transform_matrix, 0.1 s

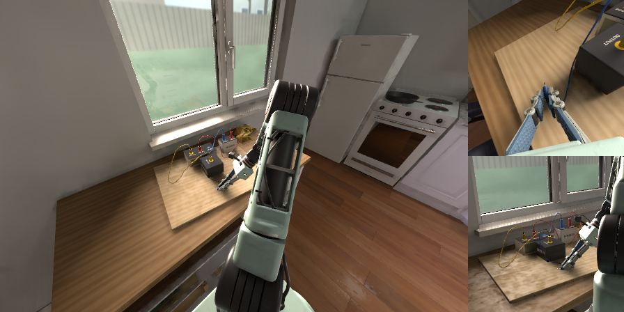R 420 -217 36, 34 56 -75, 86 -51 1, 12. Base. Camera -15 79 640, 60 -51 -62, -65 -76 0
matrix: 0.376 0.863 0.338 0.420 0.653 -0.506 0.563 -0.217 0.657 0.009 -0.754 0.036; gripper: 0.012
base: 0.000 0.000 0.000

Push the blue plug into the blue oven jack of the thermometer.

matrix: 0.292 0.897 0.332 0.423 0.732 -0.433 0.527 -0.219 0.616 0.089 -0.783 0.060; gripper: 0.000
